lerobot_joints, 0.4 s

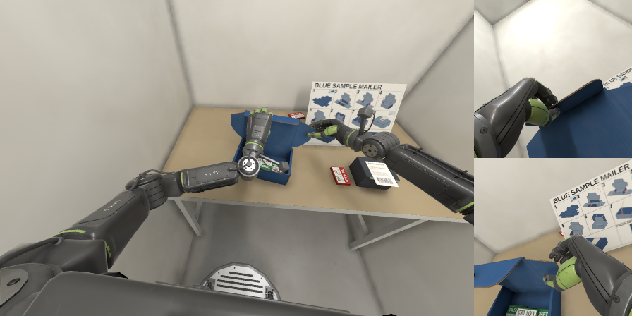R joints 63 60 -71 92 70 -20 78, 622 -225 186, 30 81 -50, 94 -35 -1, 35, tips 15 22 124, 21 72 126, 4 72 126, -12 73 122, -27 74 109. L joints 52 15 -75 94 -55 -62 95, 605 -47 242, 94 -17 -30, -30 5 -95, 0, tips 16 -39 123, 22 -51 125, 4 -52 124, -13 -52 122, -28 -55 109. Torso joints 417. Base. Head 7 49. Camera 99 7 584, 65 8 -75, 12 -99 0
{"right_j1.pos": 63.0, "right_j2.pos": 59.5, "right_j3.pos": -71.3, "right_j4.pos": 92.0, "right_j5.pos": 69.6, "right_j6.pos": -19.6, "right_j7.pos": 78.4, "right_grip.pos": 36, "right_thumb_x.pos": 15.3, "right_thumb_y.pos": 21.8, "right_thumb_z.pos": 124.2, "right_index_x.pos": 21.0, "right_index_y.pos": 71.7, "right_index_z.pos": 125.6, "right_middle_x.pos": 4.2, "right_middle_y.pos": 71.9, "right_middle_z.pos": 125.8, "right_ring_x.pos": -12.4, "right_ring_y.pos": 72.8, "right_ring_z.pos": 121.9, "right_little_x.pos": -27.4, "right_little_y.pos": 74.3, "right_little_z.pos": 109.4, "left_j1.pos": 52.2, "left_j2.pos": 15.1, "left_j3.pos": -75.2, "left_j4.pos": 94.1, "left_j5.pos": -55.4, "left_j6.pos": -62.1, "left_j7.pos": 95.1, "left_grip.pos": 0, "left_thumb_x.pos": 15.9, "left_thumb_y.pos": -39.3, "left_thumb_z.pos": 123.4, "left_index_x.pos": 22.3, "left_index_y.pos": -51.5, "left_index_z.pos": 124.6, "left_middle_x.pos": 3.8, "left_middle_y.pos": -52.2, "left_middle_z.pos": 123.8, "left_ring_x.pos": -12.7, "left_ring_y.pos": -51.8, "left_ring_z.pos": 121.8, "left_little_x.pos": -27.8, "left_little_y.pos": -54.9, "left_little_z.pos": 108.7, "t1.pos": 417.4, "forward.pos": 0.0, "left.pos": 0.0, "turn_left.pos": 0.0, "pan.pos": 6.7, "tilt.pos": 48.7}

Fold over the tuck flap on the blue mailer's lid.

{"right_j1.pos": 63.0, "right_j2.pos": 59.5, "right_j3.pos": -71.3, "right_j4.pos": 91.9, "right_j5.pos": 69.6, "right_j6.pos": -19.7, "right_j7.pos": 78.4, "right_grip.pos": 37, "right_thumb_x.pos": 15.4, "right_thumb_y.pos": 21.4, "right_thumb_z.pos": 124.3, "right_index_x.pos": 21.0, "right_index_y.pos": 72.2, "right_index_z.pos": 124.9, "right_middle_x.pos": 4.3, "right_middle_y.pos": 71.8, "right_middle_z.pos": 125.8, "right_ring_x.pos": -12.4, "right_ring_y.pos": 72.7, "right_ring_z.pos": 121.9, "right_little_x.pos": -27.3, "right_little_y.pos": 74.1, "right_little_z.pos": 109.4, "left_j1.pos": 49.0, "left_j2.pos": 12.8, "left_j3.pos": -79.1, "left_j4.pos": 82.7, "left_j5.pos": -75.3, "left_j6.pos": -64.9, "left_j7.pos": 112.2, "left_grip.pos": 0, "left_thumb_x.pos": 18.4, "left_thumb_y.pos": -63.1, "left_thumb_z.pos": 112.6, "left_index_x.pos": 20.0, "left_index_y.pos": -39.1, "left_index_z.pos": 119.2, "left_middle_x.pos": 4.3, "left_middle_y.pos": -46.4, "left_middle_z.pos": 121.1, "left_ring_x.pos": -11.4, "left_ring_y.pos": -44.7, "left_ring_z.pos": 118.5, "left_little_x.pos": -27.3, "left_little_y.pos": -55.2, "left_little_z.pos": 108.8, "t1.pos": 417.4, "forward.pos": 0.0, "left.pos": 0.1, "turn_left.pos": 0.0, "pan.pos": 6.7, "tilt.pos": 48.7}
